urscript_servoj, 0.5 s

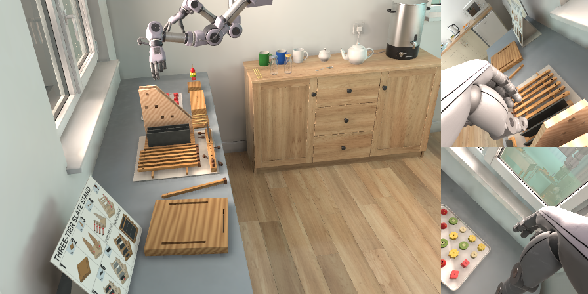R joints -6 1 139 0 -91 0, 401 -277 396, 8 -2 -100, 100 0 8, 96, tips 15 -12 123, 26 105 124, 5 106 125, -16 106 122, -40 102 103. L joints 40 -4 62 -39 -95 76, 620 340 373, 0 0 -100, -18 -98 0, 24, tips 15 -27 125, 22 -67 125, 5 -66 125, -11 -40 66, -27 -38 59. Torso joints 697. Base. Camera 831 2324 1083, -22 -84 -50, -96 28 -6
servoj([-0.1035, 0.0207, 2.4214, 0.0035, -1.5954, 0.0023]) # right
rq_move(0) # right
set_thumb([0.015, -0.012, 0.123]) # right
set_index([0.026, 0.105, 0.124]) # right
set_middle([0.005, 0.106, 0.125]) # right
set_ring([-0.016, 0.106, 0.122]) # right
set_little([-0.040, 0.102, 0.103]) # right
servoj([0.6999, -0.0623, 1.0846, -0.6874, -1.6526, 1.3255]) # left
rq_move(190) # left
set_thumb([0.015, -0.027, 0.125]) # left
set_index([0.022, -0.067, 0.125]) # left
set_middle([0.005, -0.066, 0.125]) # left
set_ring([-0.011, -0.040, 0.066]) # left
set_little([-0.027, -0.038, 0.059]) # left
set_torso([0.697])
set_base([0.000, 0.000, 0.0000])

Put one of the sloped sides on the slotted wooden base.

servoj([-0.1028, 0.0192, 2.4210, 0.0024, -1.5957, 0.0011]) # right
set_index([0.022, -0.066, 0.125]) # left
set_base([-0.002, -0.016, 0.0032])
